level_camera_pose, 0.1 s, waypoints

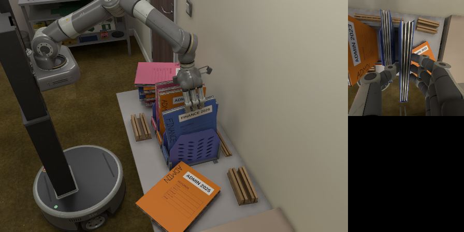R 85 797 957, 14 99 -10, 28 -14 -95, 20, tips 0 -25 176, 30 18 178, 0 18 177, -30 19 178. Base. Camera 1181, 1 67 74, 100 -1 0
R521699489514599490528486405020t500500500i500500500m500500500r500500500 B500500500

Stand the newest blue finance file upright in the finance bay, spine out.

R519709489518598489528485405005t500522491i500489496m500490497r500490497
